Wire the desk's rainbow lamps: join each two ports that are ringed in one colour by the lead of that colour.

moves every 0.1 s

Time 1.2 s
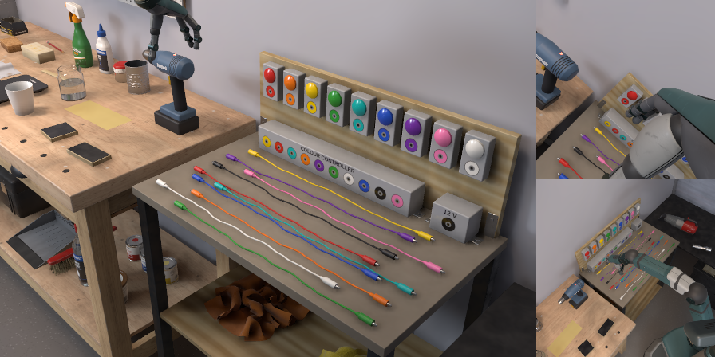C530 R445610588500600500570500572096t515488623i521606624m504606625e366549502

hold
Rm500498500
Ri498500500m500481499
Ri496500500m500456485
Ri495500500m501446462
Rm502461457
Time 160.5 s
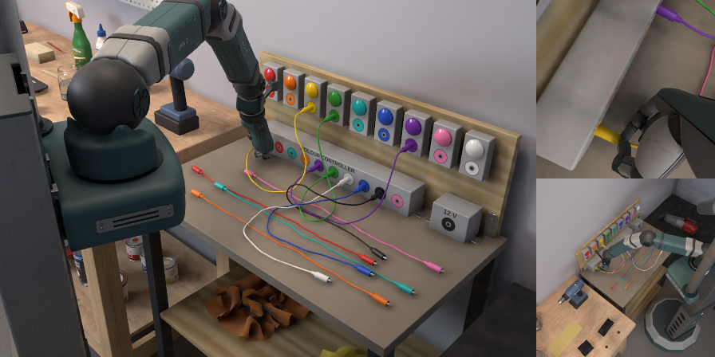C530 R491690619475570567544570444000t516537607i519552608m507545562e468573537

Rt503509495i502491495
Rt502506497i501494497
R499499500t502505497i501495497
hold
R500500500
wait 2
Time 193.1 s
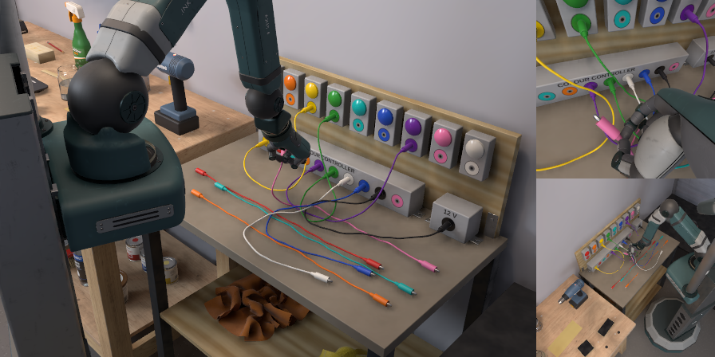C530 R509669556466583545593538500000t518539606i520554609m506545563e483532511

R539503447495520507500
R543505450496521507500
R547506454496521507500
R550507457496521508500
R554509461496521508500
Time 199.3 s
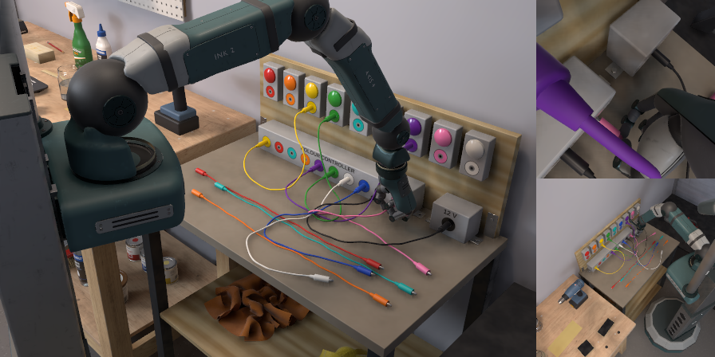C530 R566690541467581549563557447000t516540606i523555610m506545563e514564499

R507497507501500499500
R507497507
R508497508
R509497509
R509497509
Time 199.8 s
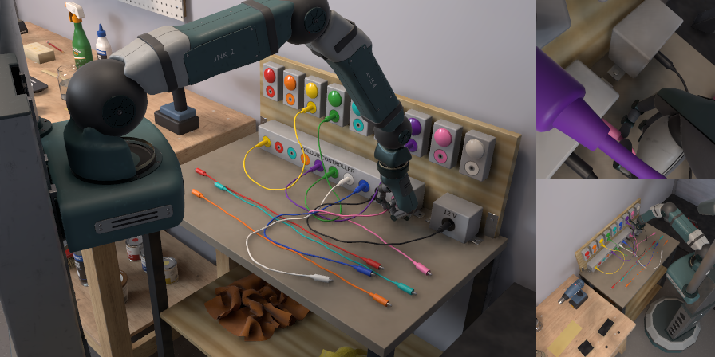C530 R567691541467581549563557447000t516540606i523555610m506545563e514566499

R510497510
hold
R509497509
R506497507
R504497504
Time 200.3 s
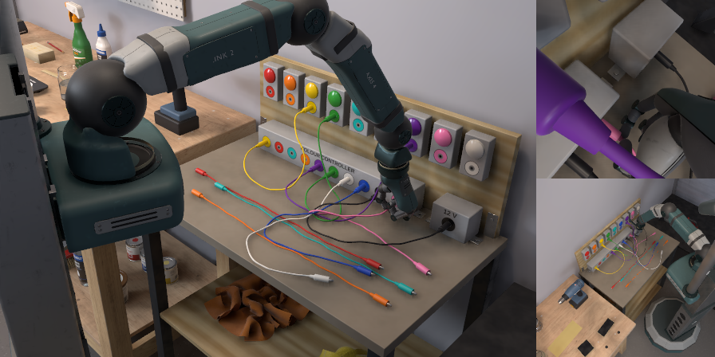C530 R567691542468581549562557447000t516540606i523555610m506545563e514566499

R502497502
R502497502
R502497502
hold
hold
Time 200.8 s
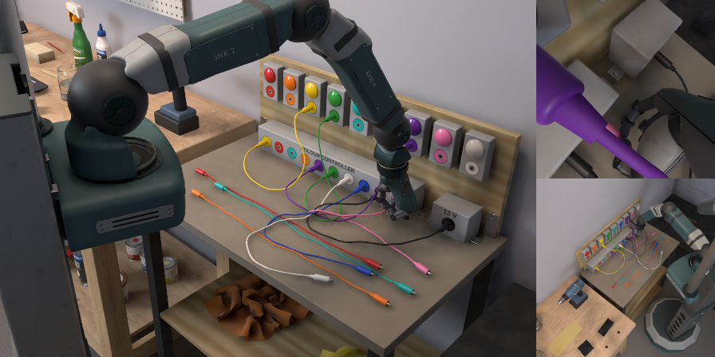C530 R567690541468581549563557447000t516540606i523555610m506545563e514565499

hold
Rt502506496i497492493m500500503
Rt501497500i496500496m500499506
Rt502492501i498507498m500499510
Rt502491502i499509500m500499508
Rt501493501m500500505
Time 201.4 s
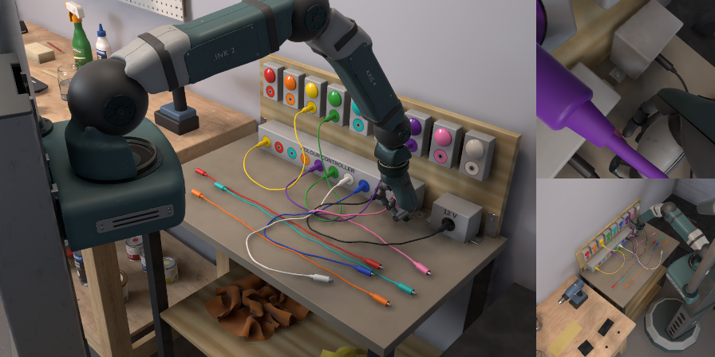C530 R567690542468581549563557447004t518533607i519561607m506543572e513564499

Rt500498499i499502500
Rt500500499
hold
hold
R500489493500500500500
R500476485500499500500
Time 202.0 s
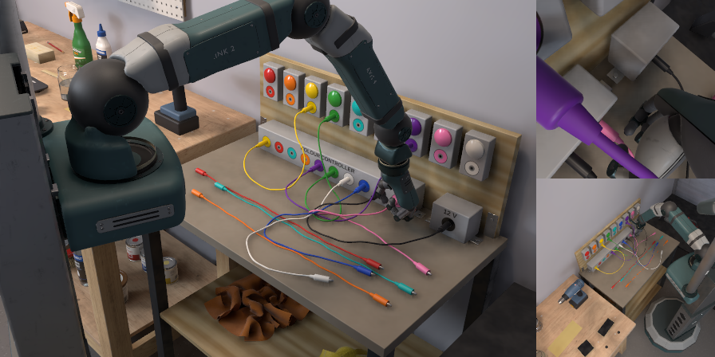C530 R567687540468581549564557447007t518531606i518563608m506543574e513563499

R498465475500496498500
R495465470499491496500
R498476472499482493500
R503491477498475490500
R507500481497472488500
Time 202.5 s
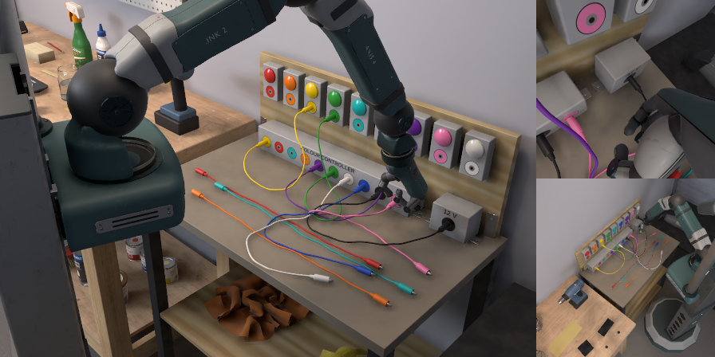C530 R567676527466586538582547467007t518531606i518563608m506543574e511548491

R507502482496472488500
R507501482495472487500
R506501482494473486500
R506501482493473486500
R506502481492474486500
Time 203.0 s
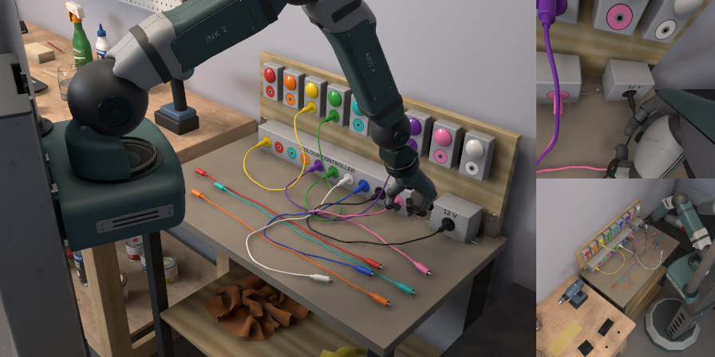C530 R571677517475596514597524508007t518531606i518563608m506543574e512546486

R505502481490474486500
R504502482489474485500
R505502482488475485500
R504502482488476485500
R504502481487476485500
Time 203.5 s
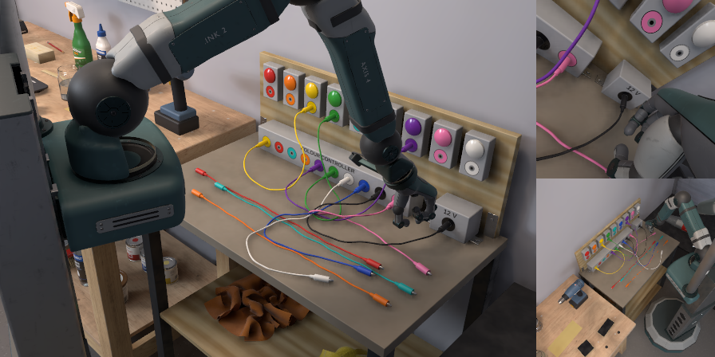C530 R574678507501599488588505548007t518531606i518563608m506543574e513545483

R504504481486477485500
R505512482486480486500
R504521484488484488500
R504527489492490492500
R503528493
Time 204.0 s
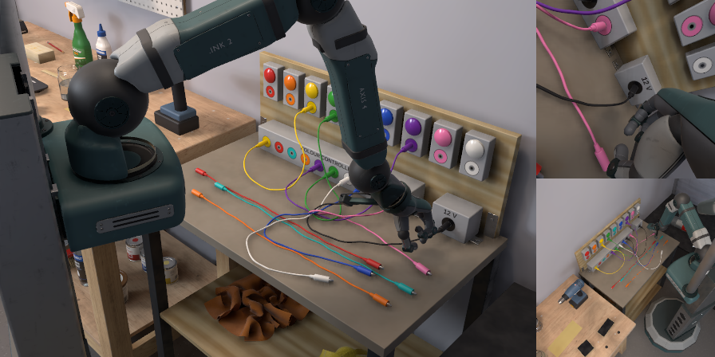C530 R578687499526593473572500570007t518531606i518563608m506543574e517552481

R502519497
hold
hold
hold
hold
R500507499
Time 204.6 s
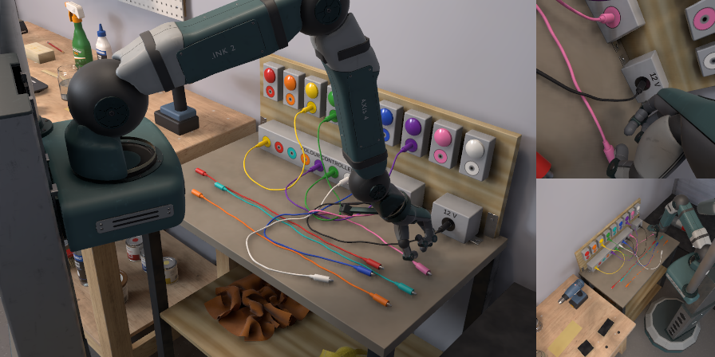C530 R578690498526593473572500570007t518531606i518563608m506543574e519556481

R499514499
R499518499
R500516500
R500510500
hold
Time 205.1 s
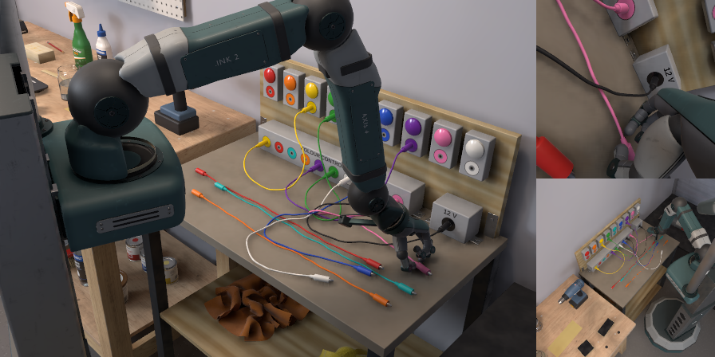C530 R578697498526593473572500570007t518531606i518563607m506543574e521562482

Ri500500501
hold
hold
hold
Rt500505500i500496501
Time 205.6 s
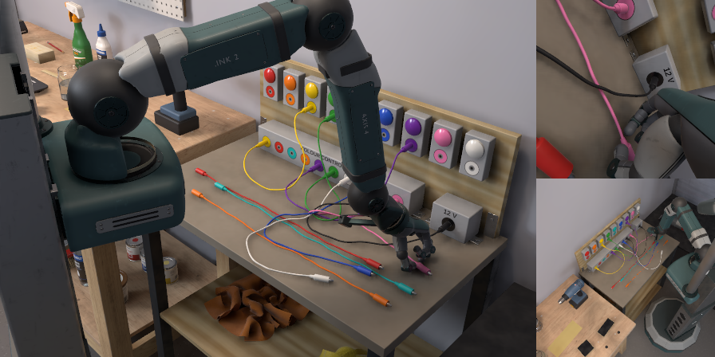C530 R578697498526593473572500570007t518531606i518562607m506543574e521562482

hold
R499502499500500501500i501495500
Rt500502500i501495500
Ri501495500
Rt500501500i500496501
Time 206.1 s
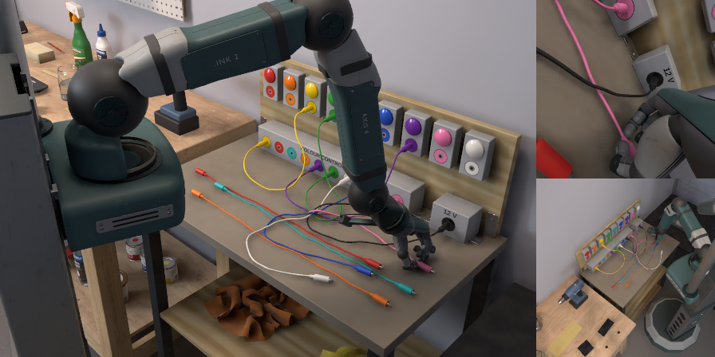C530 R578697498526593473572500569000t518536606i519556607m506543574e521562482

Rt500497500i499500500
R499502499t500501498i500498498m500500499
Rt501506496i501495496m500500497
Rt501509495i501491496
R499499499t501508497m500500497
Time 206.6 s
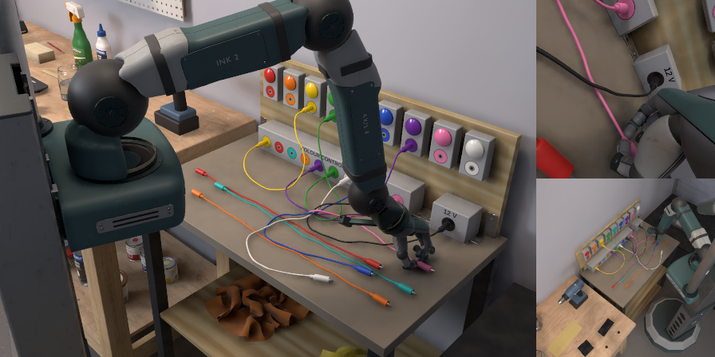C530 R578697498526593473572500569000t518537604i519554606m506543571e521562482

R498493498m500500497
R498485497500500500500i501493497m500500497
R498480497t501504499i501496498m500500497
R498482497i501496498m500500497
R499489498m500500497
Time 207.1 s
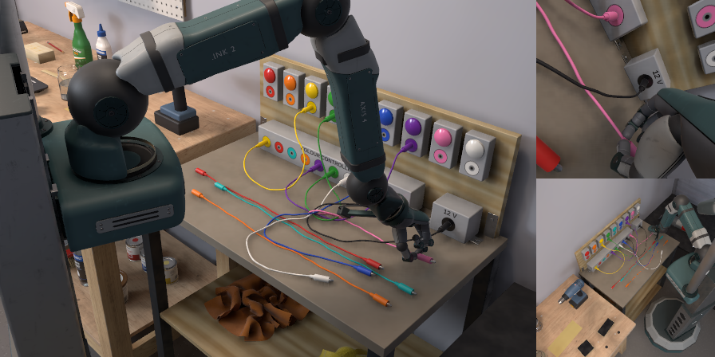C530 R577690497526593473572500569000t518537606i519554607m507543567e519556481

R500495500500500500500m500500497
hold
R500500500
R500498500499499500500m500501499
R500484500496496500500
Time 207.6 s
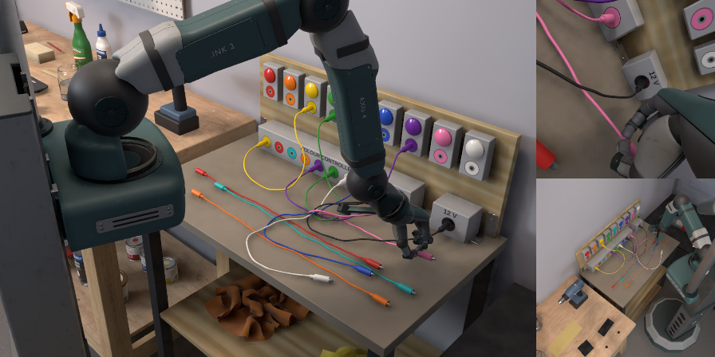C530 R577689497526593472572501570000t518537606i519554607m507544564e519555481

R500468501493492501500
R500459506488486502500m500501499
R500459511485480503500
R502468517483477503500
R503479521484475503500i501495498
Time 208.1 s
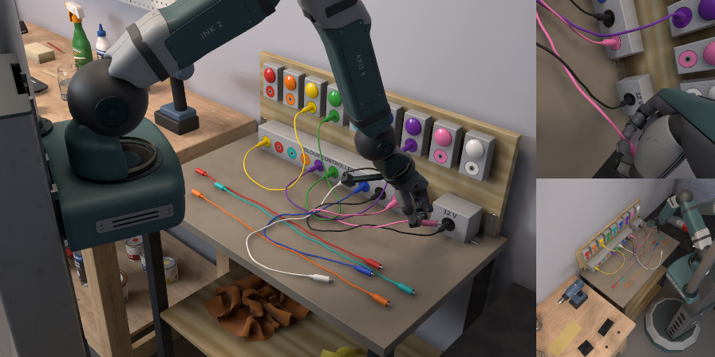C530 R577671501533586462550519584000t518537606i519554607m507545562e511540481

R503487523484475503500t501506497i501494497
R503488524485474503500t500504499i500496498
R503487523485474503500t500505498i500495497
R503487523486474503500
R503487523486474502500t501506497i501494497
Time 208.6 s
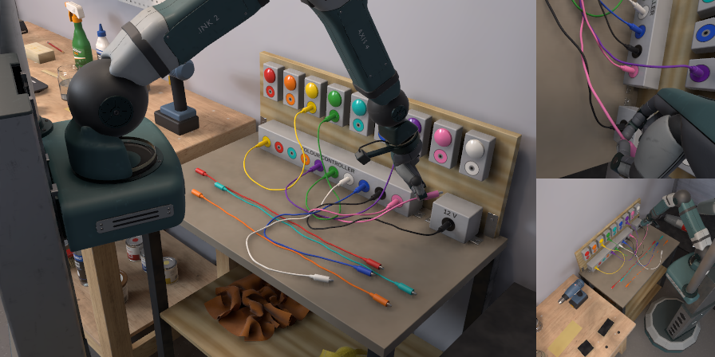C530 R579664512548577457508545589000t517537606i519554608m507545562e507538487

R503488523487473502500t501505498i501495498
R502487522487473503500t501506498i501494497
R503488522488473503500t501507497i502493496
R506490523489475503500t501508496i502492495
R510494524491478502500t501509495i501491494
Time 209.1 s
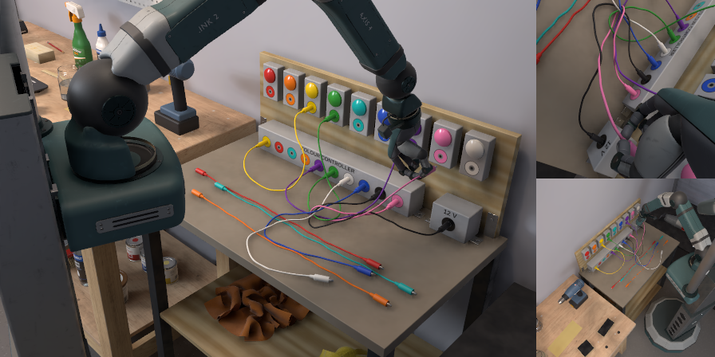C530 R582657524563571468466562571000t518538606i521553608m507545562e506540492

R514500522495486501500t501510495i500490494
R516504519
R511504511
R505501505t501507497i499493496
Rt501504498i498496497
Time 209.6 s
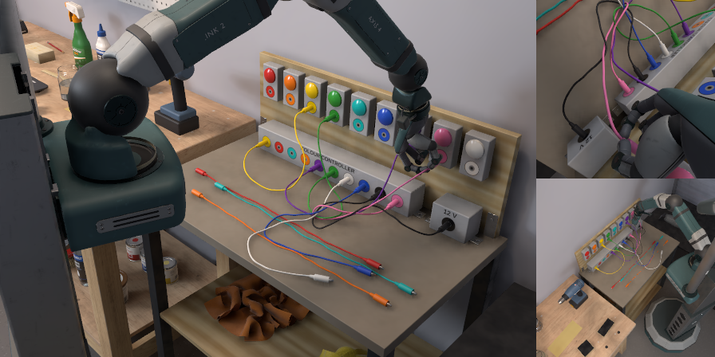C530 R587658532566570472457565563000t517538606i522553608m507545562e508547496

Ri498495497
hold
hold
R500500501
R500499503501500499500
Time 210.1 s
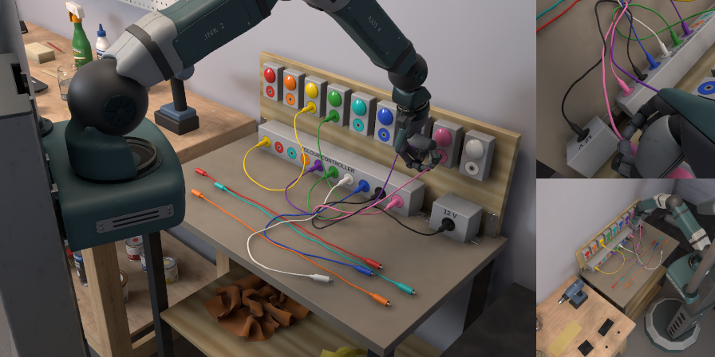C530 R587658532566570472458565563000t517538606i519553608m507545562e508547496

R501500504
R502500504
R502500503
R502499503
R501498503
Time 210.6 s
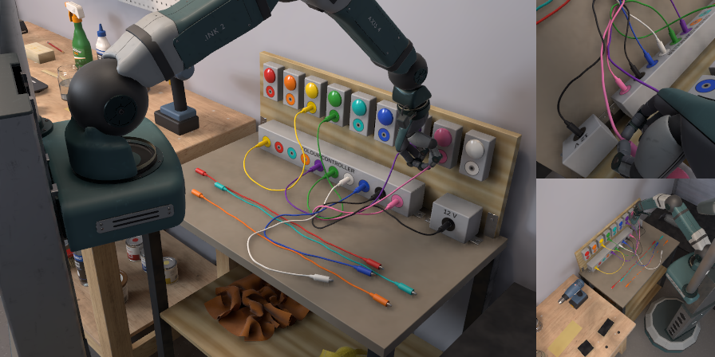C530 R588658534566570473458565564000t517538606i519553608m507545562e508547496

R500496504
Rt501506497i501494496
Rt501507497i502493496
Rt501509496i502492495
Ri502491494
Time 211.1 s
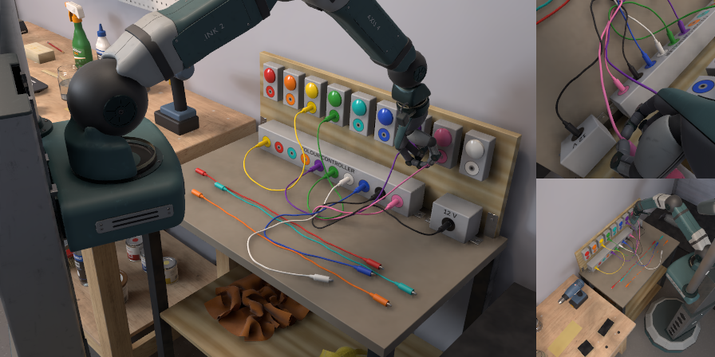C530 R588657535566570473458565564000t518538606i520553608m507545562e508547497

Rt501511494i501489493
R499499500
R497500498i499490494
R497499497
R497499497t502509495i502491494
